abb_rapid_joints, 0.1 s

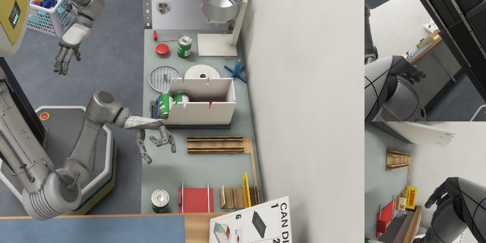R joints 31 49 -89 113 -32 -100 52, 511 -301 138, 38 -80 -46, 92 37 11, 43, tips 12 11 134, 16 92 135, 7 47 80, -11 43 71. L joints -12 44 -40 135 83 -68 -72, 173 88 90, -19 -41 -89, 36 82 -45, 104, tips 9 10 133, 25 -112 135, 7 -113 135, -11 -113 131. Torso joints 819. Base. Camera 508 -772 1188, 6 49 -87, 100 -3 5
T_ROB_R: MoveAbsJ [30.7,49.1,-88.8,112.8,-32.4,-100.0,51.8], vmax, fine, tool0;
T_ROB_R: g_MoveTo 42.5;
T_ROB_R: Set_thumb [12.0,10.5,133.9];
T_ROB_R: Set_index [15.9,91.5,135.1];
T_ROB_R: Set_middle [6.7,46.9,80.0];
T_ROB_R: Set_ring [-10.7,43.4,71.3];
T_ROB_L: MoveAbsJ [-11.6,43.8,-39.7,135.4,82.7,-68.0,-71.7], vmax, fine, tool0;
T_ROB_L: g_MoveTo 103.7;
T_ROB_L: Set_thumb [8.8,10.0,133.1];
T_ROB_L: Set_index [24.9,-112.5,134.8];
T_ROB_L: Set_middle [6.5,-112.7,135.3];
T_ROB_L: Set_ring [-11.3,-113.3,131.3];
Set_torso [819.1];
Set_base [0.0,0.0,0.0];

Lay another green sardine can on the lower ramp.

T_ROB_R: MoveAbsJ [28.1,48.9,-95.6,100.3,-44.9,-102.1,49.4], vmax, fine, tool0;
T_ROB_R: g_MoveTo 42.7;
T_ROB_R: Set_thumb [12.1,10.3,133.9];
T_ROB_R: Set_middle [6.7,46.9,79.9];
T_ROB_R: Set_ring [-10.7,43.8,70.6];
T_ROB_L: MoveAbsJ [-11.6,43.8,-39.7,135.5,82.7,-68.0,-71.6], vmax, fine, tool0;
T_ROB_L: Set_middle [6.5,-112.6,135.3];
T_ROB_L: Set_ring [-11.4,-113.3,131.3];
Set_base [-0.1,0.1,0.0];
